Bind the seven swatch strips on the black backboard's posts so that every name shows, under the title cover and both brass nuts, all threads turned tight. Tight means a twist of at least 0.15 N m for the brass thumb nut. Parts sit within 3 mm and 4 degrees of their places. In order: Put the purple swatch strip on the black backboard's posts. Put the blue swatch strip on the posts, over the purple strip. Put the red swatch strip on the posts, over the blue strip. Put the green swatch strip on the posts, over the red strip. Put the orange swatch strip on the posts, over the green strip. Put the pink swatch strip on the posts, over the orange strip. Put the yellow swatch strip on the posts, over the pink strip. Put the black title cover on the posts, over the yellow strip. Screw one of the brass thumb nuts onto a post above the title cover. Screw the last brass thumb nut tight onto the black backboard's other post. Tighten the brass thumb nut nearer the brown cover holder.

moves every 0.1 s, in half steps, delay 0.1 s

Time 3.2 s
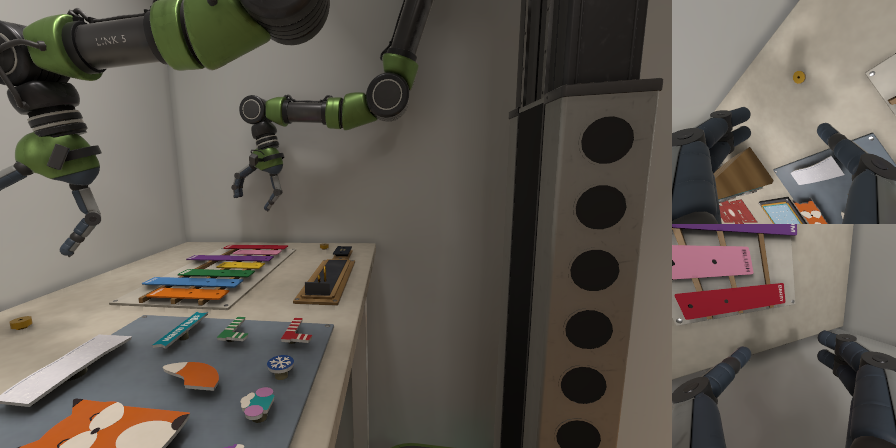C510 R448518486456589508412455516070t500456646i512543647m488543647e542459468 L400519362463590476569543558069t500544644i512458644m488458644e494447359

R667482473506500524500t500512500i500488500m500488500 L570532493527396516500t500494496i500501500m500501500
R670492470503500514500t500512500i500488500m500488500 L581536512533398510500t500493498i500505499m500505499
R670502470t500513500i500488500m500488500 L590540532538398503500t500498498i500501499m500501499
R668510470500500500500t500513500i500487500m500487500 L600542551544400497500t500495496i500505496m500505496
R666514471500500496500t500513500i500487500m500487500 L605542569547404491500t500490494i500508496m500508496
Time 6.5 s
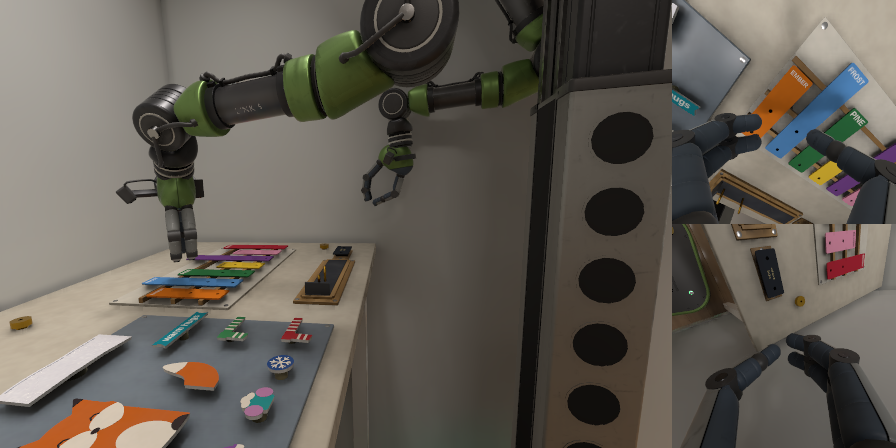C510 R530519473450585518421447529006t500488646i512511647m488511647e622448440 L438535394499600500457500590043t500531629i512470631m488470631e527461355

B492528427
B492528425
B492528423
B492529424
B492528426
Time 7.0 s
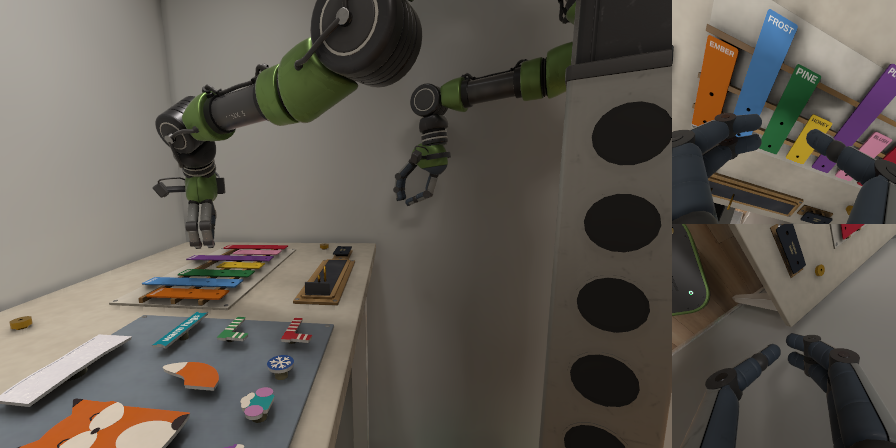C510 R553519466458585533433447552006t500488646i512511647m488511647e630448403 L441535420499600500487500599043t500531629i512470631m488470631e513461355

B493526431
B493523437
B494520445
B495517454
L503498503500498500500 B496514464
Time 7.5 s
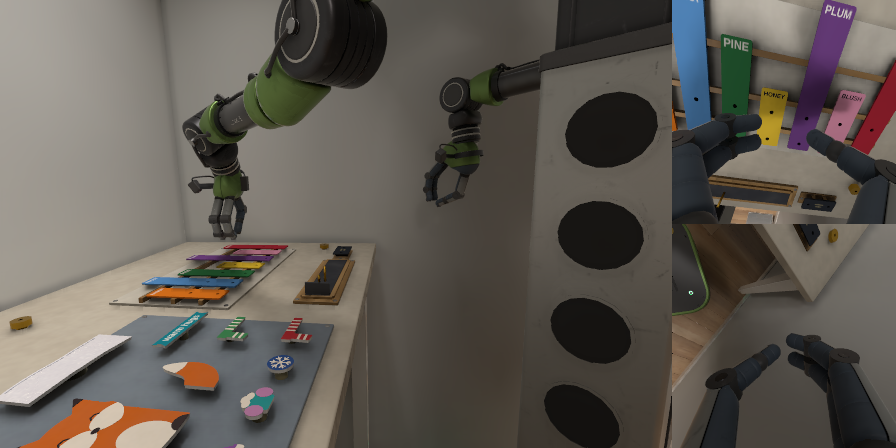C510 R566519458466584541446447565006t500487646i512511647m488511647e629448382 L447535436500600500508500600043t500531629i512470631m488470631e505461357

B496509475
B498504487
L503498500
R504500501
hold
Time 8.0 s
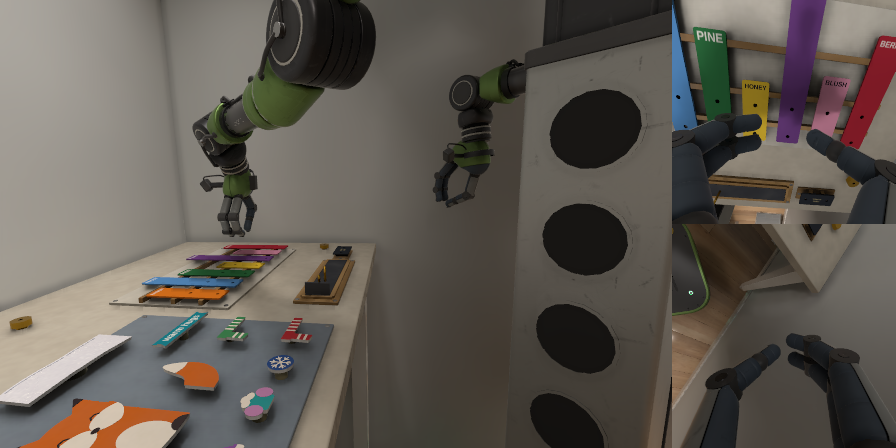C510 R570519455469585543450447568006t500487646i512511647m488511647e628448373 L450535441500600500513500599043t500531629i512470631m488470631e502461359

hold
hold
hold
L503512500
L506526505500502500500
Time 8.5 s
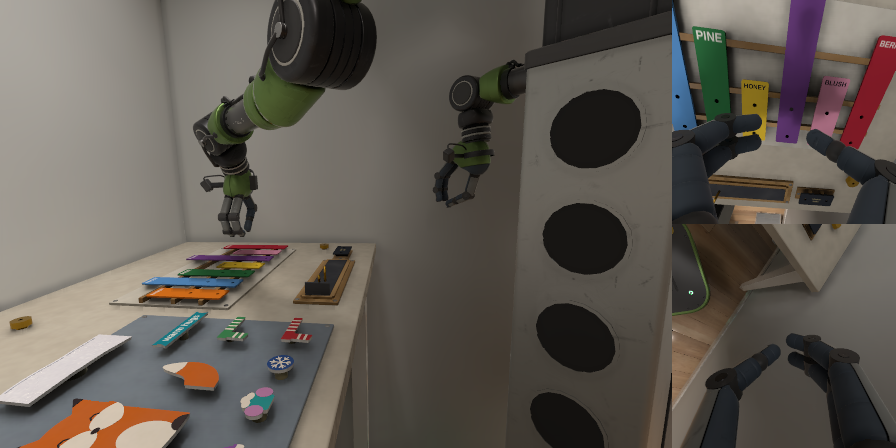C510 R570519455469585543450447568006t500487646i512511647m488511647e628448373 L450535441500600500513500599043t500531629i512470631m488470631e502461359

L507544510500504500500
L509554511
L509552511500504500500
L506542508
L504526504
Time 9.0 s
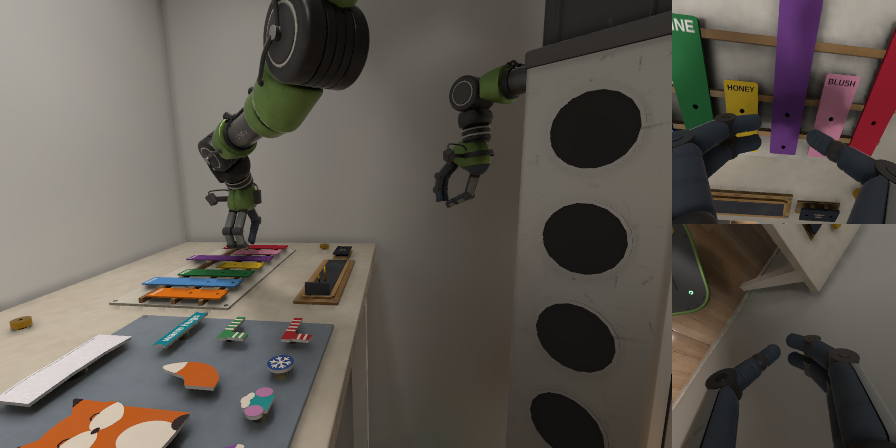C510 R570519455469585543450447568006t500487646i512511647m488511647e628448373 L451545443500600500516500599043t500531629i512470631m488470631e500461362

L504514501
hold
hold
hold
L501508499
L501516499t500496501i500504500m500504500
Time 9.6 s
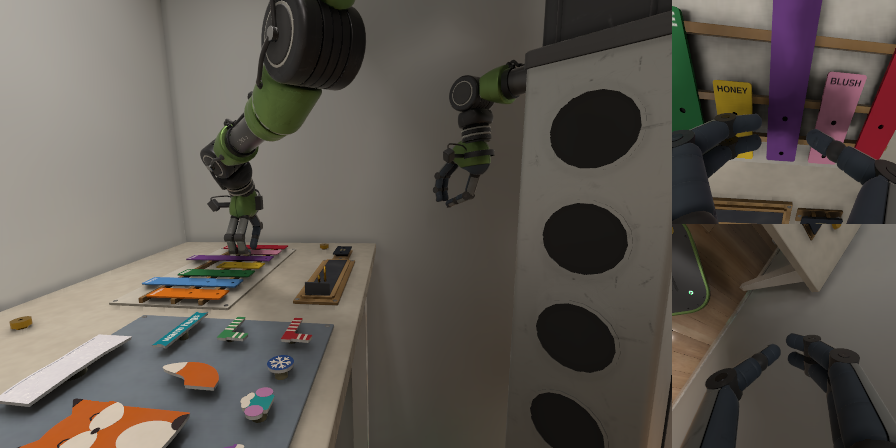C510 R570519455469585543450447568006t500487646i512511647m488511647e627448373 L452547443500600500516500599043t500531629i512470631m488470631e499461362

L501522499i500505500m500505500
L501522499t500495500i500505500m500505500
Lt500495500i500505500m500505500
L501508499t500494500i500505500m500505500
Lt500495500i500505500m500505500
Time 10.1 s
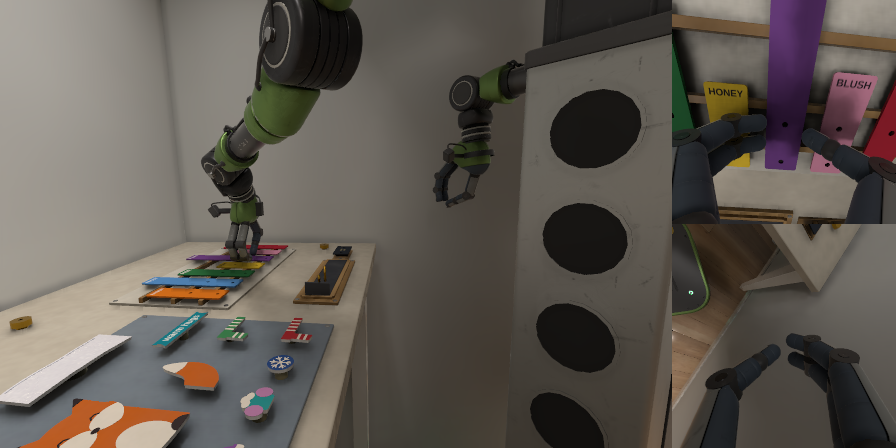C510 R570519455469585543450447568006t500487646i512511647m488511647e627448373 L452550443500600500516500599033t500526630i512476631m488476631e498460364

Lt500499499i500501499m500501499
Lt500497498i500503499m500503499
hold
L501500499t500496499i500503499m500503499
L501494499i500504499m500504499
L501478499t500495498
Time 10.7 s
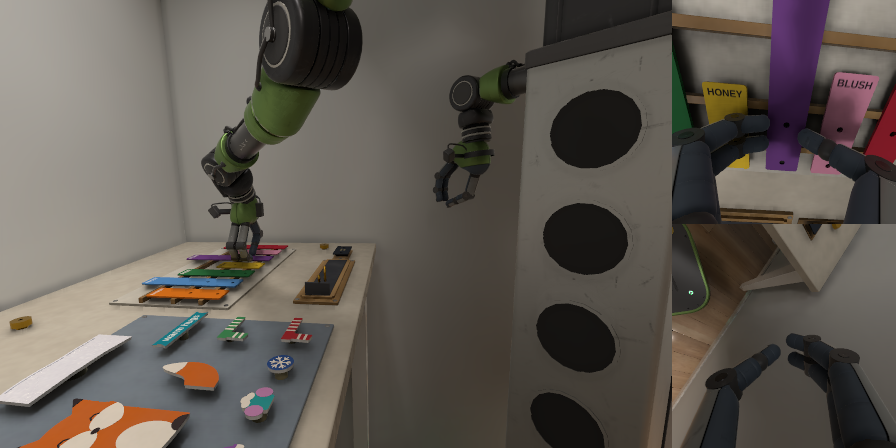C510 R570519455469585543450447568006t500487646i512511647m488511647e628448373 L452550443500600500516500599027t500522629i512478631m488478630e498460364

L503458497500502500500i500505498m500505498
L511442485500514500500t500493497
L523436469500530500500
L542452446500552500500
L557470427500572500500
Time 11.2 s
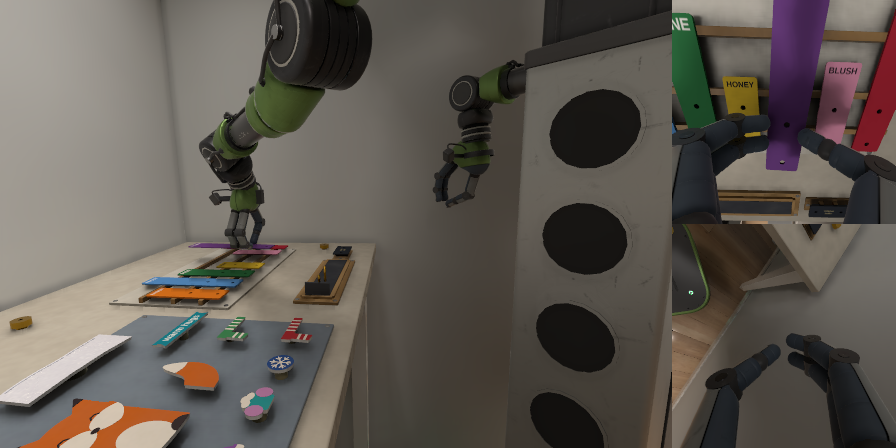C510 R570519455469585543450447568006t500487646i512511647m488511647e627448373 L454542441500600500525500597027t500522629i512478631m488478630e501461360

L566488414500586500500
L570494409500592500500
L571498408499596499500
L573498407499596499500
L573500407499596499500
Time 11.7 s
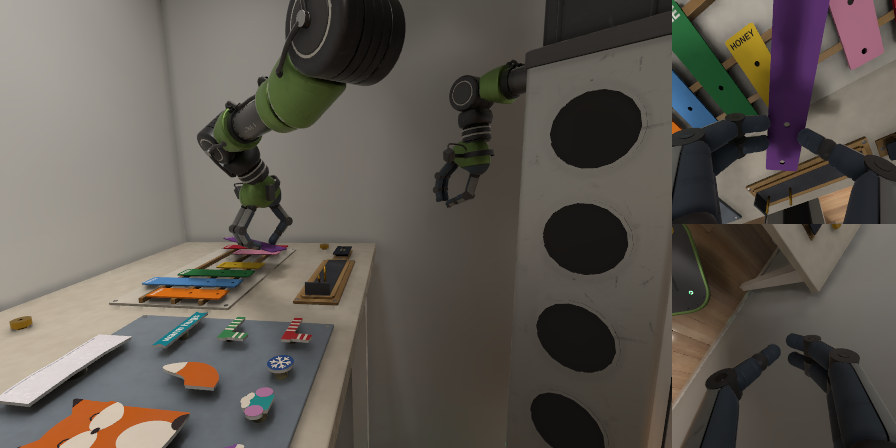C510 R570519455469585543450447568006t500487646i512511647m488511647e627448373 L466539424499600500575501566027t500522629i512478631m488478630e509462350

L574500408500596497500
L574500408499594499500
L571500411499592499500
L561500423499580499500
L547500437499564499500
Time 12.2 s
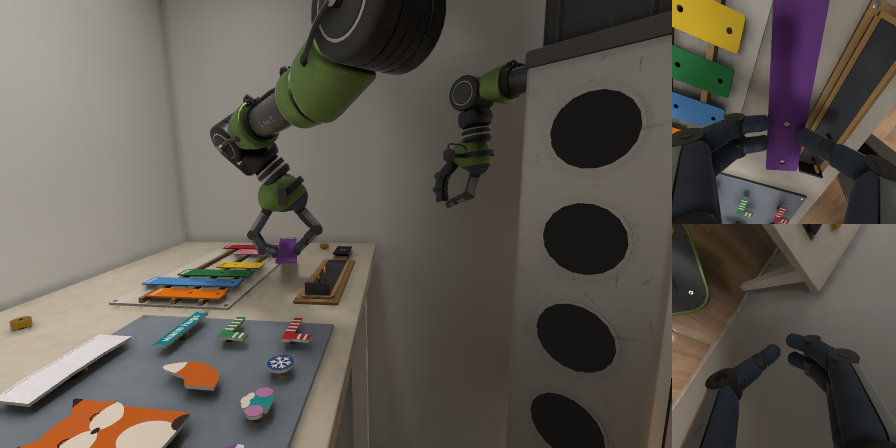C510 R570519455469585543450447568006t500487646i512511647m488511647e627448373 L481539406499600501600501507027t500522629i512478631m488478630e517462341

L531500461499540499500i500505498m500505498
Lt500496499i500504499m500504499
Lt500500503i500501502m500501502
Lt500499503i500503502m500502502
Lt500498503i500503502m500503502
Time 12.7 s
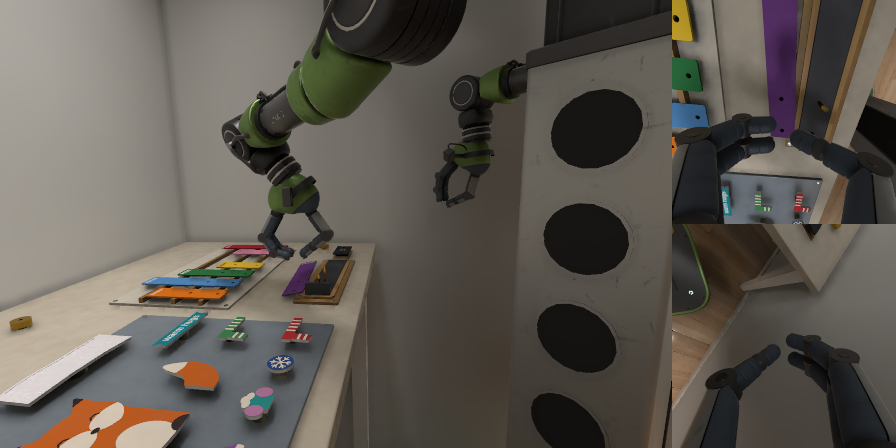C510 R571519455468585543450447568006t500487646i512511647m488511647e628448373 L486539399500600500599500484014t500515628i512484630m488484629e520461337

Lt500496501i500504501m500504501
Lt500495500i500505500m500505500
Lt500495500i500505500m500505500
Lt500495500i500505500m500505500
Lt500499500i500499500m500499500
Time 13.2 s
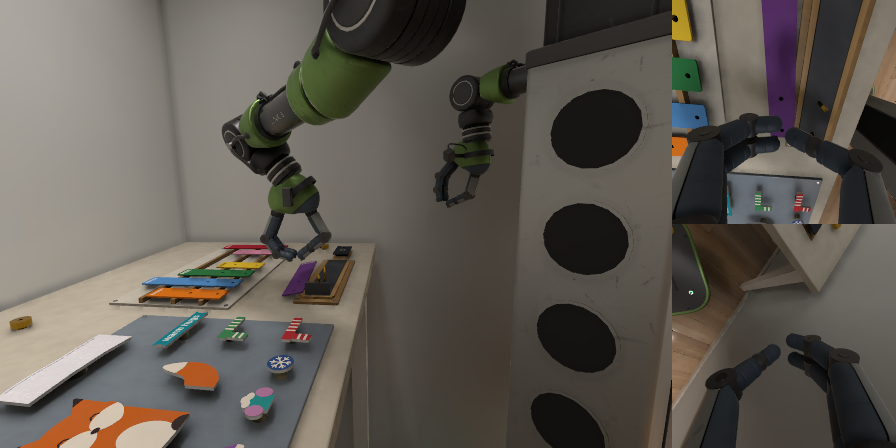C510 R571519455468585543450447568006t500487646i512511647m488511647e628448373 L486539399500600500599500484002t500509630i512490631m488490631e520461337

L499504504500498497500t500512500i500489500m500489500
L498510511500496494500t500522500i500481500m500484500
L496518519498494490500m500480500
L497520521497494489500t500514500i500486500m500486500
L498522523498492487500
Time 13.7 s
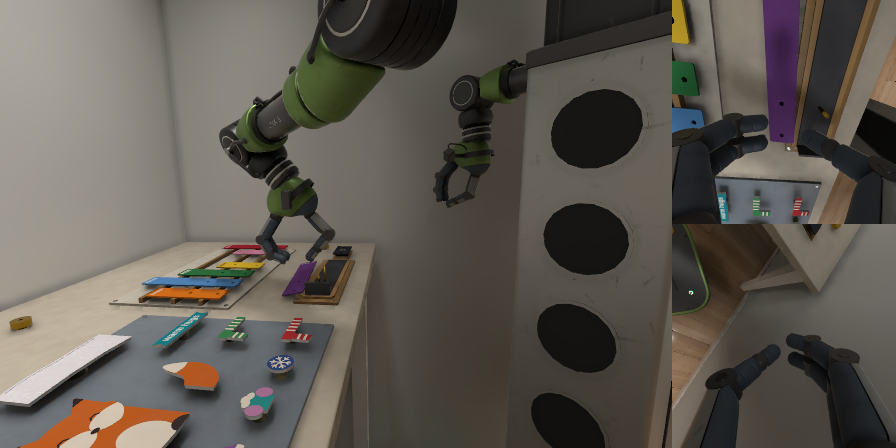C510 R571519455468585543450447568006t500487646i512511647m488511647e628448373 L486541401503600500599497486036t500528630i512475631m488474631e518461339

L497522524498492487500
L497524524498492487500
L497522524498492487500
L497522521498492487500
L498520520498494487500
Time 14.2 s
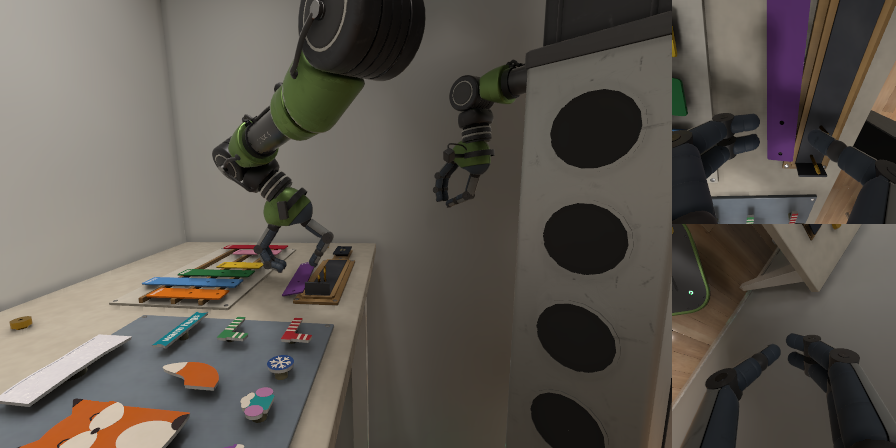C510 R570519455468585543450447568006t500487646i512511647m488511647e628448373 L485546406512599498599488492047t500532630i512468631m488469631e513462346

L498514514498496490500
L499510510
L499504504500498497500
L501502501
hold
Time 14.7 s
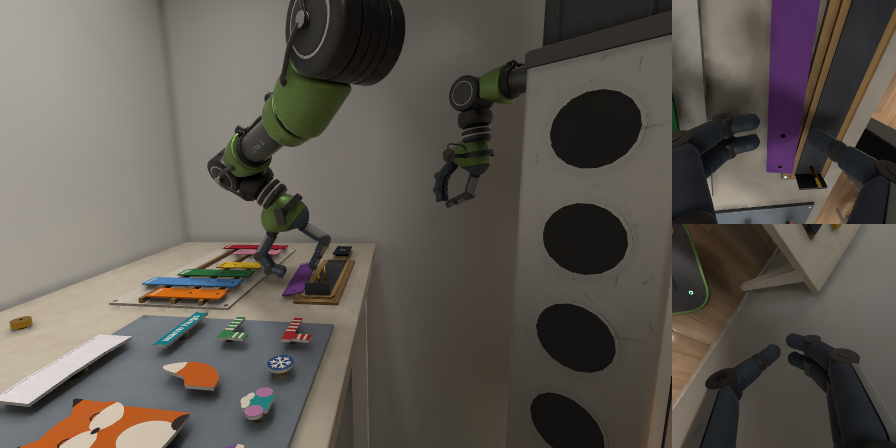C510 R570519455469585543450447568006t500487646i512511647m488511647e628448373 L485549408518598498598482494047t500532630i512468631m488469631e509462350

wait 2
L501504499
L501510499
L503514500497498500500
L503514500
L503512500
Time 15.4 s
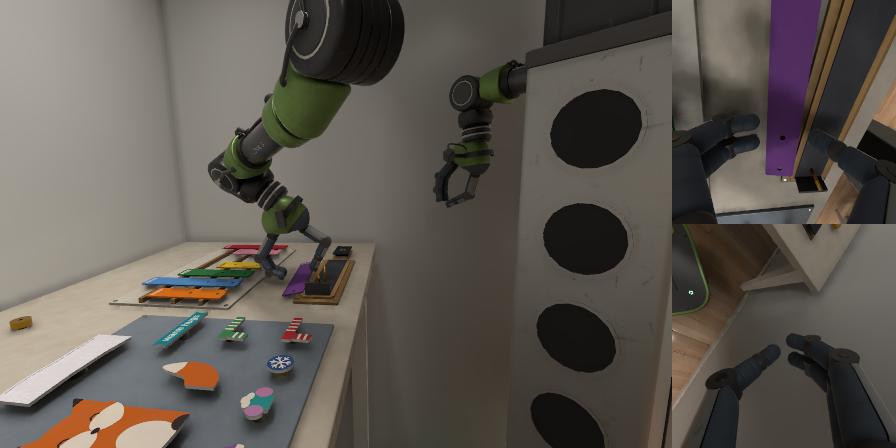C510 R570519455469585543450447568006t500487646i512511647m488511647e628448373 L485550408518598498598482495047t500532630i512468631m488469631e508462351

L503512500500500500500
L501510499
L501508499
L501506499
hold
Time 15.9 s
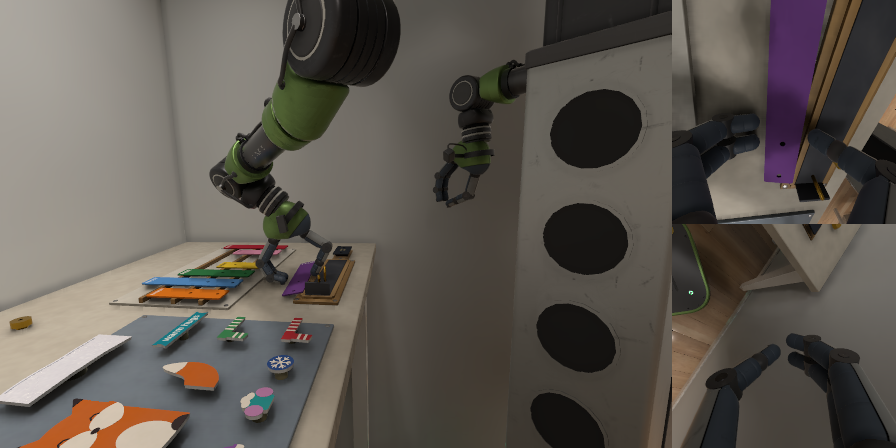C510 R570519455469585543450447568006t500487646i512511647m488511647e627448373 L485552409518598497598482495047t500532630i512468631m488469631e508462352

hold
L501502499t500499500m500501500
Lt500495500i500504500m500505500
hold
Lt500495500i500505500m500505500
Lt500495500i500505500m500505500
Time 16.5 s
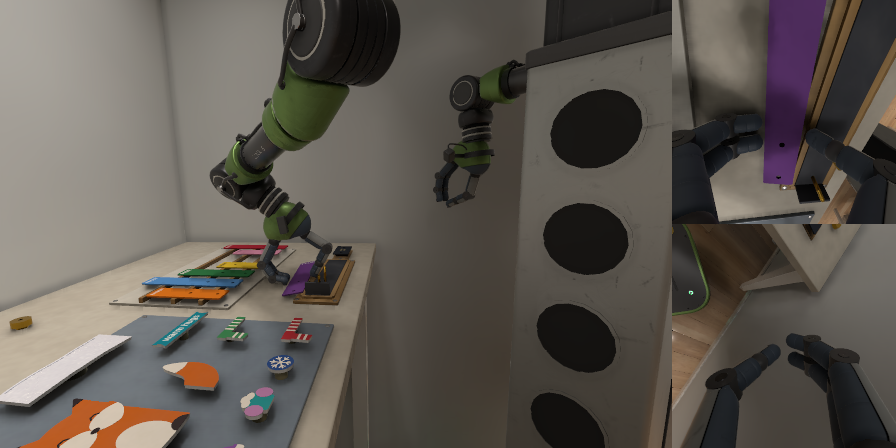C510 R571519455468585543450447568006t500487646i512511647m488511647e628448373 L486552409518598497598482495040t500529630i512472631m488473631e507462352

Lt500495500i500505500m500505500
Lt500495500i500505500m500505500
Lt500495500i500505500m500505500
Lt500495500i500505500m500505500
Lt500495500i500505500m500505500
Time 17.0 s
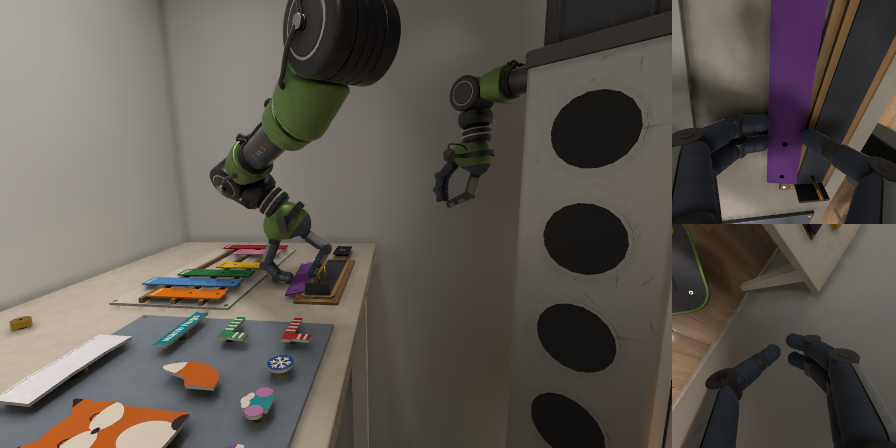C510 R571519455468585543450447568006t500487646i512511647m488511647e628448373 L486552409518598497598482495030t500526630i512479631m488479631e507462352

Lt500495500i500501500m500500499
Lt500499500i500501499m500501499
Lt500497499i500503499m500503499
Lt500495498i500504498m500505498
Lt500494497i500505498m500506498
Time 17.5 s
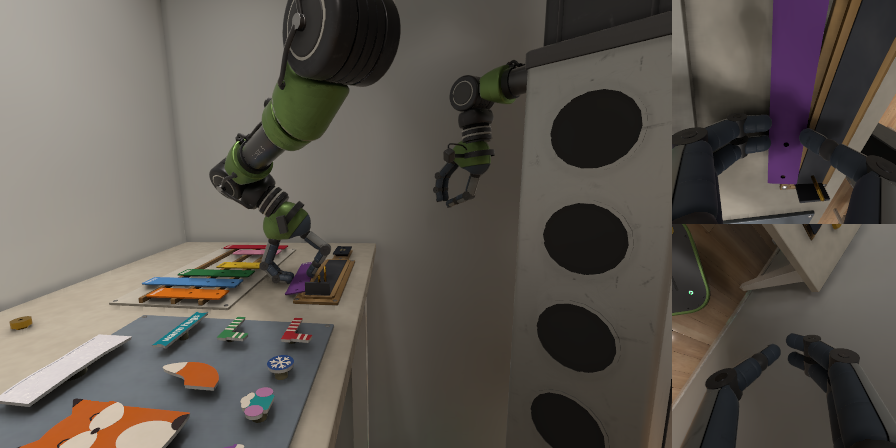C510 R571519455468585543450447568006t500487646i512511647m488511647e627448373 L486552409518598497598482496027t500524629i512480631m488480631e507462352

hold
hold
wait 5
L501502499t500493498i500506498
L501498499t500492497i500506497
L501490499
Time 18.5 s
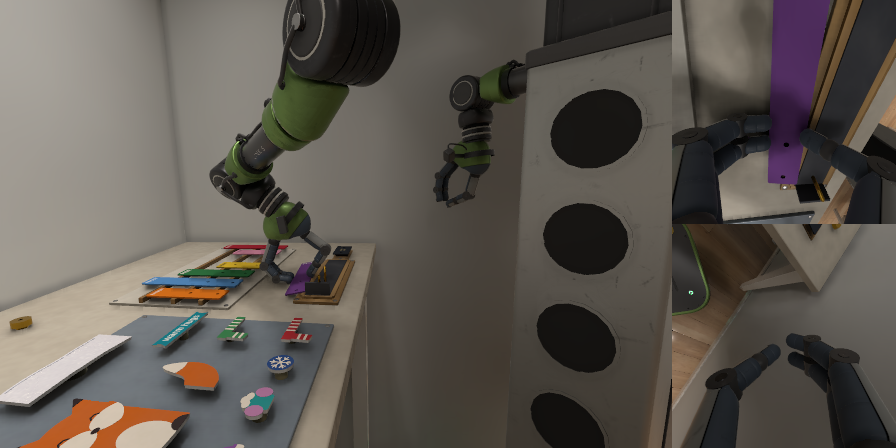C510 R571519455468585543450447568006t500487646i512511647m488511647e627448373 L485552409518598497598482496027t500524629i512480631m488480631e507462352

L501482499m500506497
L500472500502502504500
L501466499503506508500
L503458500505510515500
L504454498505514521500
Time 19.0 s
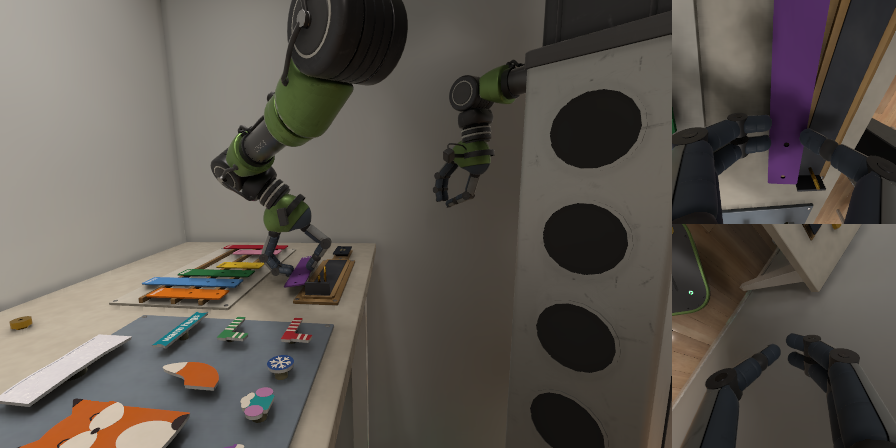C510 R570519455469585543450447568006t500487646i512511647m488511647e628448373 L485548409515599498599485494027t500524629i512480631m488480631e509462350

L504452498505516524500
L504454498505514524500
L503468500504510517500
L500482500
hold
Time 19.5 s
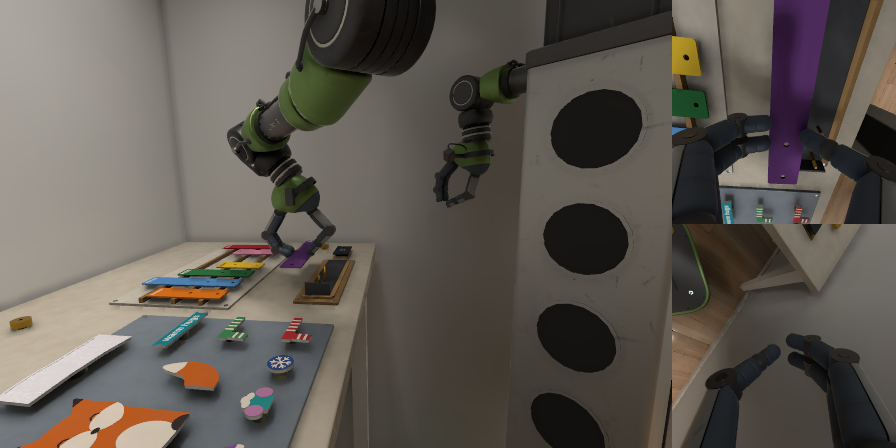C510 R571519455468585543450447568006t500487646i512511647m488511647e628448373 L486540409501600500599499485027t500524629i512480631m488480631e514462343

hold
hold
hold
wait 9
L517502496
L535504494500502500500
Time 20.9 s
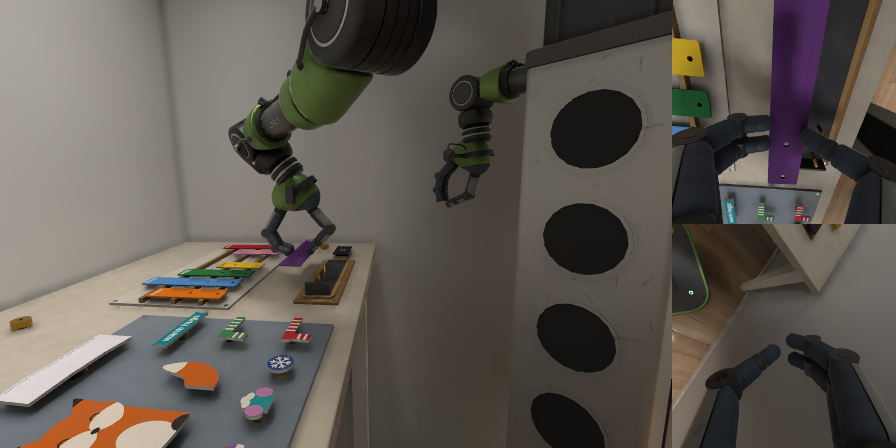C510 R570519455468585543450447568006t500487646i512511647m488511647e628448373 L486539409500600500599500484027t500524629i512480631m488480631e514462342

L555506491
L562508489501502499500
L555512488
L539516493
L524514495
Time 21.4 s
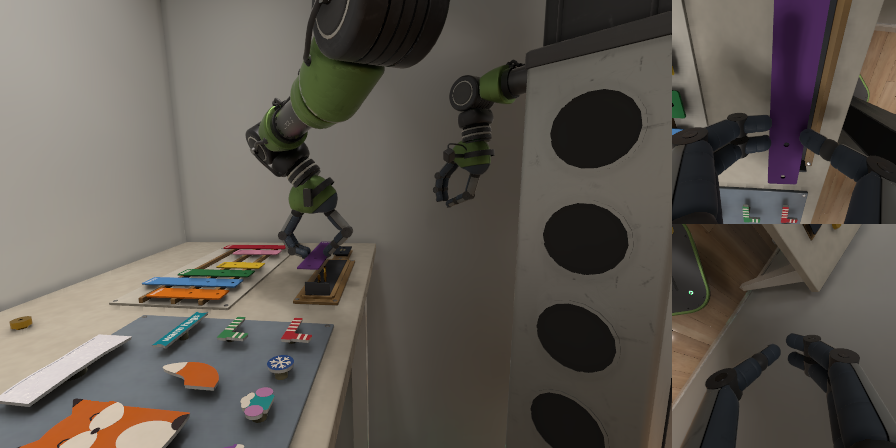C510 R571519455468585543450447568006t500487646i512511647m488511647e628448373 L495541407500600500599500483027t500524629i512480631m488480631e516461337

L513510498
hold
hold
hold
hold
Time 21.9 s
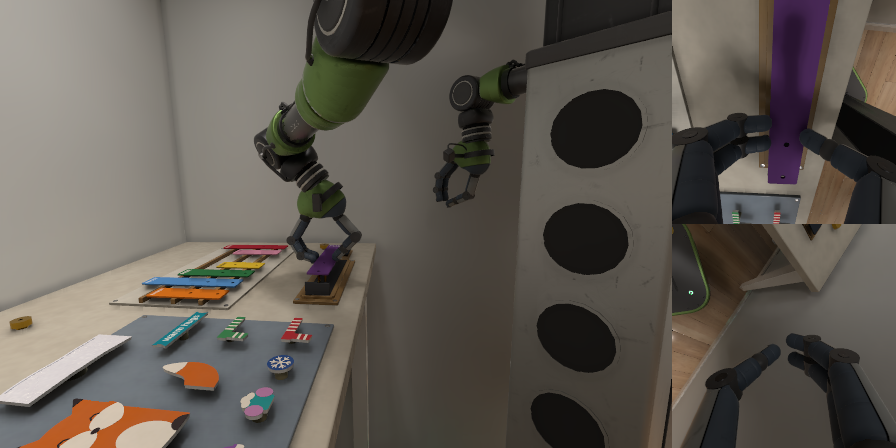C510 R570519455468585543450447568006t500487646i512511647m488511647e627448373 L498543407501600500599499483027t500524629i512480631m488480631e516461336

L500500500500500497500
hold
L499504501
L500510500
L500512500
L501514499
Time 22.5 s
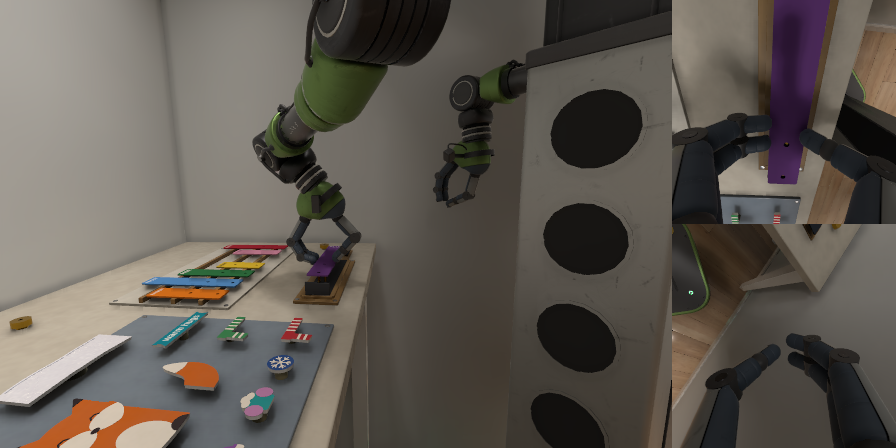C510 R570519455468585543450447568006t500487646i512511647m488511647e628448373 L498544407502600500599498483027t500524629i512480631m488480631e516461337

L500514500
L501514499
L500514500
L500514500
L500514500
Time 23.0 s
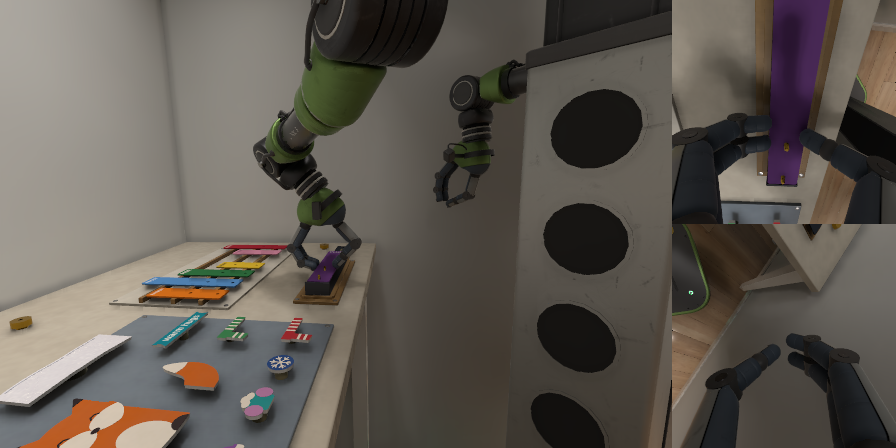C510 R571519455468585543450447568006t500487646i512511647m488511647e628448373 L498547407502600500599498483027t500524629i512480631m488480631e516461337

L500514500
L500514500
L500512500
L501512499
L501512499
